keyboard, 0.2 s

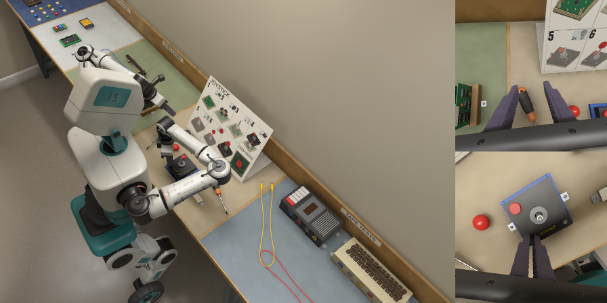R -190 1434 996, 0 100 1, 1 1 -100, 7. L -210 1351 1236, 40 88 25, 68 -10 -73, 50. Base. Camera 1483, 4 80 60, 100 -5 0

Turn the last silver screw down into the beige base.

R> e17 z15
